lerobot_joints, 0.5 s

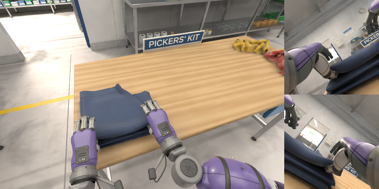R joints 20 44 -44 129 -68 -52 92, 451 -138 878, 82 5 -58, 58 4 82, 51, tips 15 13 124, 21 80 125, 4 80 125, -13 80 121. L joints 45 38 -73 125 -65 -71 89, 453 54 878, 82 -7 -57, -57 5 -82, 51, tips 15 -14 124, 20 -80 126, 4 -80 125, -13 -80 121. Torso joints 408. Base. Head -19 45. Camera 171 -26 1291, 67 -23 -71, -33 -95 0
{"right_j1.pos": 20.3, "right_j2.pos": 44.5, "right_j3.pos": -43.5, "right_j4.pos": 128.8, "right_j5.pos": -68.2, "right_j6.pos": -51.7, "right_j7.pos": 91.7, "right_grip.pos": 54, "right_thumb_x.pos": 15.4, "right_thumb_y.pos": 13.4, "right_thumb_z.pos": 124.1, "right_index_x.pos": 21.3, "right_index_y.pos": 79.8, "right_index_z.pos": 125.1, "right_middle_x.pos": 3.8, "right_middle_y.pos": 79.9, "right_middle_z.pos": 125.1, "right_ring_x.pos": -12.8, "right_ring_y.pos": 80.1, "right_ring_z.pos": 121.3, "left_j1.pos": 44.9, "left_j2.pos": 38.3, "left_j3.pos": -73.4, "left_j4.pos": 124.7, "left_j5.pos": -65.0, "left_j6.pos": -71.4, "left_j7.pos": 89.1, "left_grip.pos": 53, "left_thumb_x.pos": 14.9, "left_thumb_y.pos": -13.7, "left_thumb_z.pos": 124.0, "left_index_x.pos": 20.5, "left_index_y.pos": -79.8, "left_index_z.pos": 125.5, "left_middle_x.pos": 3.9, "left_middle_y.pos": -79.6, "left_middle_z.pos": 125.0, "left_ring_x.pos": -12.9, "left_ring_y.pos": -79.5, "left_ring_z.pos": 121.3, "t1.pos": 408.3, "forward.pos": 0.0, "left.pos": 0.0, "turn_left.pos": 0.0, "pan.pos": -19.0, "tilt.pos": 45.1}

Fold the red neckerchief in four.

{"right_j1.pos": 17.9, "right_j2.pos": 46.0, "right_j3.pos": -44.6, "right_j4.pos": 131.3, "right_j5.pos": -69.9, "right_j6.pos": -53.8, "right_j7.pos": 92.3, "right_grip.pos": 53, "right_thumb_x.pos": 15.4, "right_thumb_y.pos": 13.4, "right_thumb_z.pos": 124.3, "right_index_x.pos": 21.3, "right_index_y.pos": 80.3, "right_index_z.pos": 124.8, "right_middle_x.pos": 3.8, "right_middle_y.pos": 80.0, "right_middle_z.pos": 124.7, "right_ring_x.pos": -12.7, "right_ring_y.pos": 80.1, "right_ring_z.pos": 121.3, "left_j1.pos": 43.1, "left_j2.pos": 38.9, "left_j3.pos": -74.5, "left_j4.pos": 127.2, "left_j5.pos": -66.3, "left_j6.pos": -73.1, "left_j7.pos": 87.7, "left_grip.pos": 53, "left_thumb_x.pos": 14.9, "left_thumb_y.pos": -13.6, "left_thumb_z.pos": 124.1, "left_index_x.pos": 20.5, "left_index_y.pos": -80.5, "left_index_z.pos": 125.4, "left_middle_x.pos": 3.8, "left_middle_y.pos": -79.8, "left_middle_z.pos": 125.1, "left_ring_x.pos": -12.8, "left_ring_y.pos": -79.6, "left_ring_z.pos": 121.2, "t1.pos": 408.1, "forward.pos": -0.1, "left.pos": 0.1, "turn_left.pos": 0.0, "pan.pos": -19.0, "tilt.pos": 45.1}
